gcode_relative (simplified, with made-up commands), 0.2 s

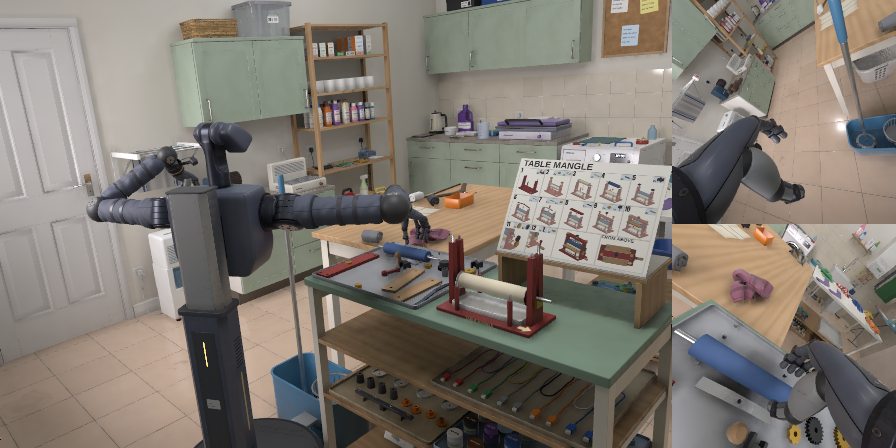R 479 -531 92, 2 1 -100, 87 -50 1, 51, tips 15 14 124, 21 80 125, 4 80 125, -12 81 122, -27 82 109. L 410 345 270, 0 1 -100, -100 0 0, 75, tips 15 -2 125, 24 -92 125, 6 -92 126, -10 -40 66, -21 -40 59. Base. Camera -1457 -895 701, 91 31 -26, 30 -95 -8

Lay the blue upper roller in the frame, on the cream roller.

T1 G91 G1 X18.7 Y21.2 Z-11.9 A-0.3 B0.4 C0.2 S51.2
T2 G91 G1 X0.0 Y0.0 Z0.0 A0.0 B0.0 C0.0 S75.4
